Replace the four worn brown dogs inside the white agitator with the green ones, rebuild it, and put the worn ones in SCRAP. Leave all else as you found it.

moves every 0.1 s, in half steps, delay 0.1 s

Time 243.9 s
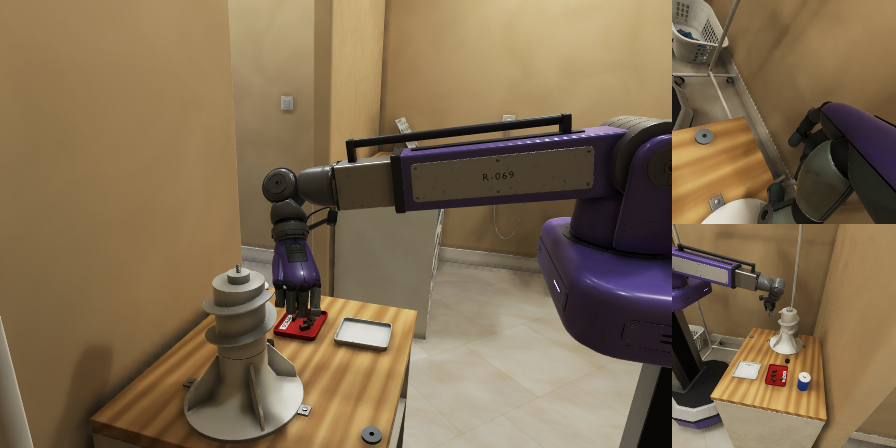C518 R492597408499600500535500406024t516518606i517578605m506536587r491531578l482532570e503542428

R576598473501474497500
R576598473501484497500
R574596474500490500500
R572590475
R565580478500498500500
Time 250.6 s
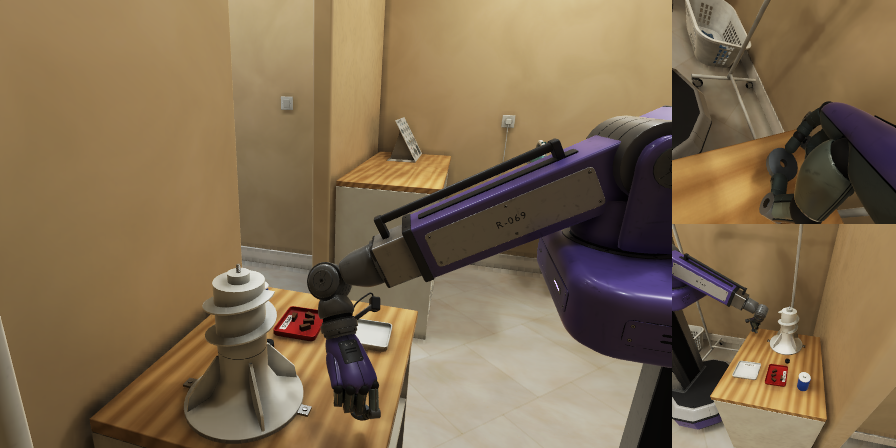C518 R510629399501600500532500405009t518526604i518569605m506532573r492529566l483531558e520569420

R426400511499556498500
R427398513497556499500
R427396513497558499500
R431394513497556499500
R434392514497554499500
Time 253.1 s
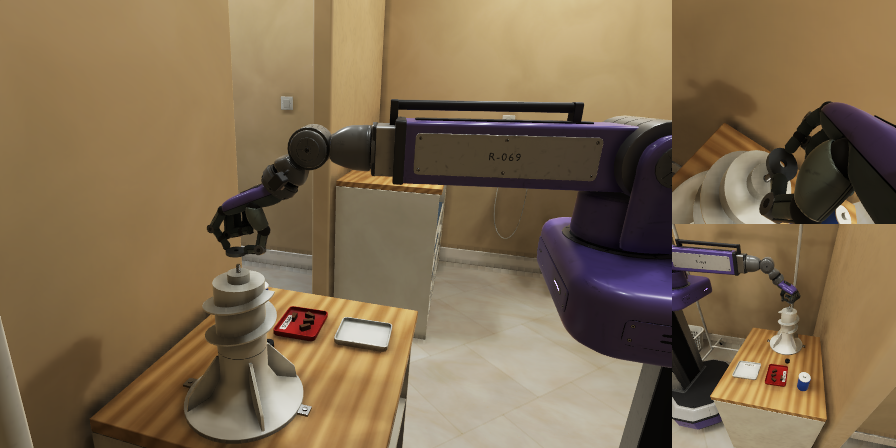C518 R457569422490599491405493530009t518526604i518569605m506532573r492529566l483531558e515520418

R501518502
hold
hold
R503498501
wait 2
R501498502498500501500
hold
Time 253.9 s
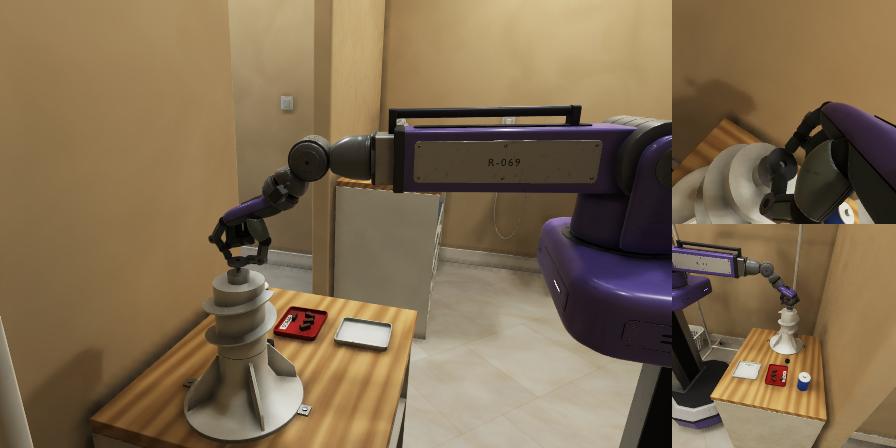C518 R458572422491599492405493530009t518526604i518569605m506532573r492529566l483531558e515524418

R501502502
R503506501
R503510501
R501498502
hold
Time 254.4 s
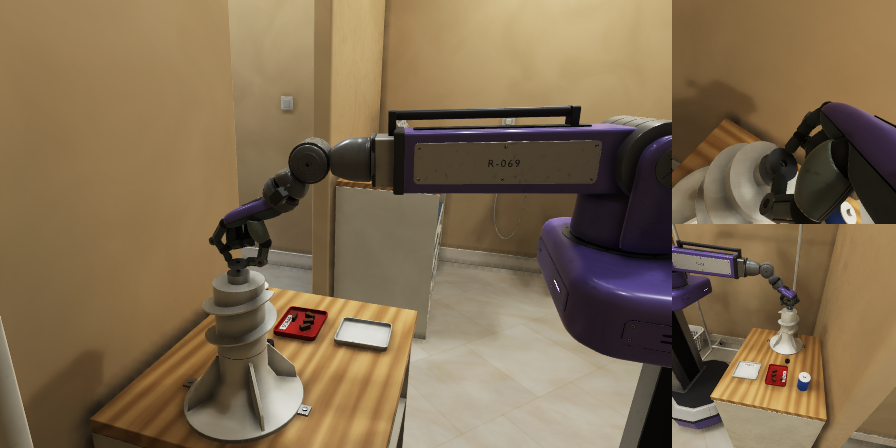C518 R458574422490599491405493530009t518526604i518569605m506532573r492529566l483531558e515525418

hold
hold
hold
hold
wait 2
R501498502502500499500
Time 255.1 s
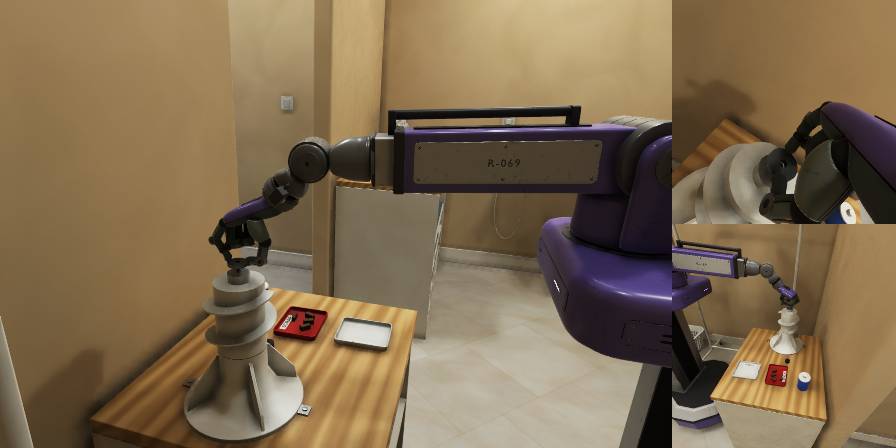C518 R457573422490599491405493530009t518526605i518568605m506532573r492529566l483531558e515524418

hold
hold
R499500503
hold
R500500500t499505498
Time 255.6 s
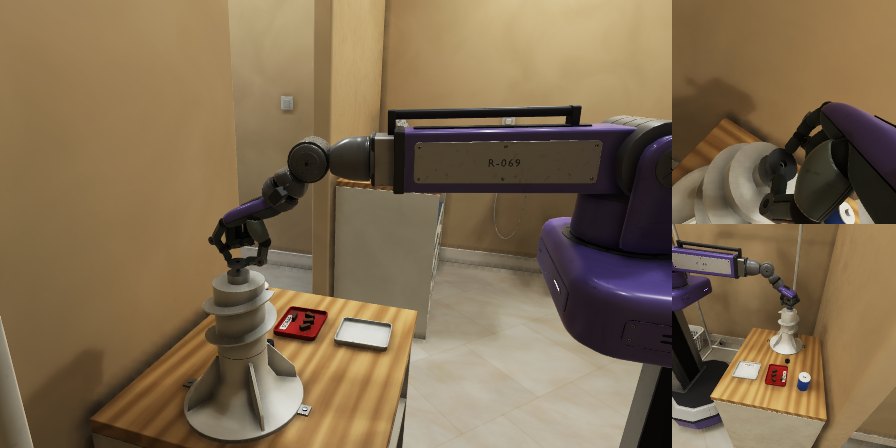C518 R457573422491599492405494530009t518526605i518568605m506532573r492529566l483531558e514524418

R502500499
R503500501
hold
R502498504
hold
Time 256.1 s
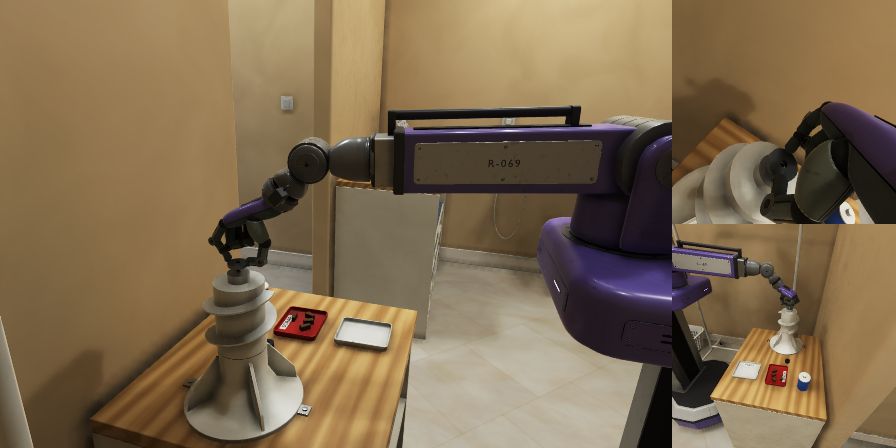C518 R457573422491599492405494530009t517526604i518568605m506532573r492529566l483531558e515524418

R502502504
R501508502
R501510502
R501510502
R501510502
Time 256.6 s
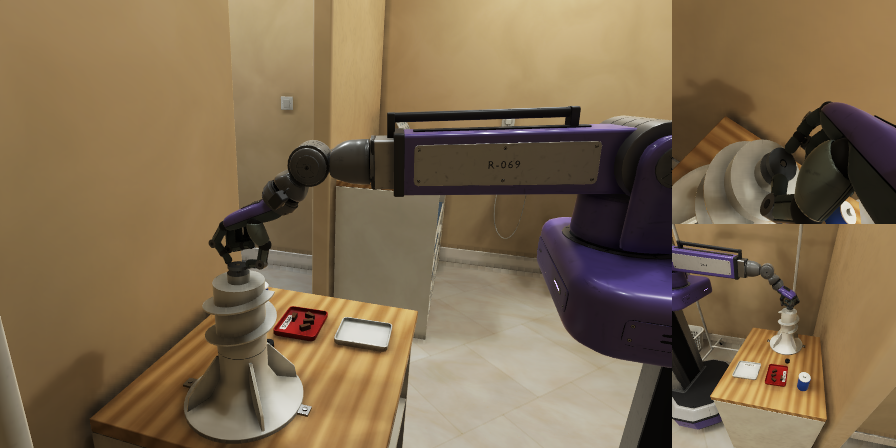C518 R457575422491599492405494530009t517526605i518568605m506532573r492529566l483531558e515526418

R501510502
R501506502
hold
hold
Rt500503499i500497499r500500499
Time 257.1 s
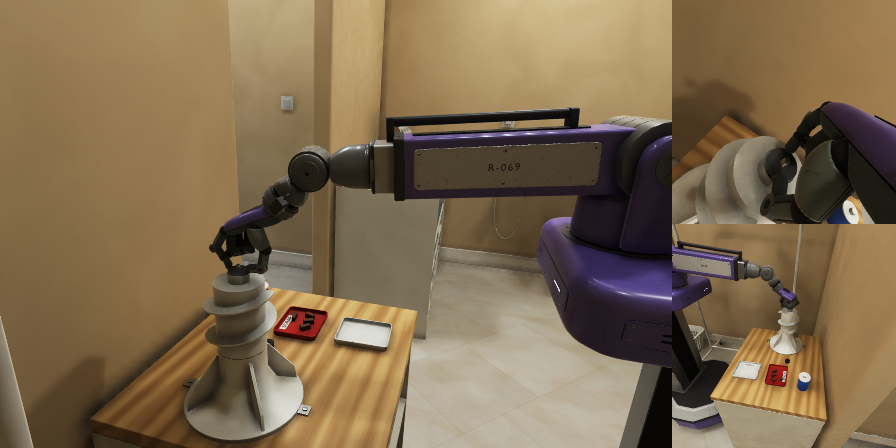C518 R457577422491599492405493530009t517526604i518568605m506532573r492529566l483531558e515527418

Rt500501500i500499500r500500499l501500500
Rt500499500i500501500r499500500l499500500
Rr499500500l499500500
Rt500498500i500502500r500500499l500500501
Ri500502500r501500500l501500500
